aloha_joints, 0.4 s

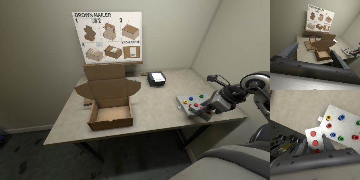R joints -40 42 60 135 -105 101 -19, 243 -423 114, 32 13 -94, 37 -93 0, 48. L joints 11 47 56 141 -77 92 6, 314 291 377, 77 -56 -30, -58 -81 4, 110. Torso joints 471. Base. Head -22 42. Camera 117 -32 471, 69 -28 -67, -37 -93 0
[0.187, 0.826, 0.985, 2.454, -1.338, 1.607, 0.108, 1.00, -0.694, 0.727, 1.044, 2.354, -1.826, 1.756, -0.324, 0.43, 0.471, 0.000, 0.000, 0.000, -0.384, 0.732]

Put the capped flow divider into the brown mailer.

[0.185, 0.824, 0.979, 2.450, -1.344, 1.605, 0.103, 1.00, -0.688, 0.741, 1.036, 2.351, -1.826, 1.756, -0.313, 0.35, 0.471, -0.038, 0.002, -0.094, -0.381, 0.732]
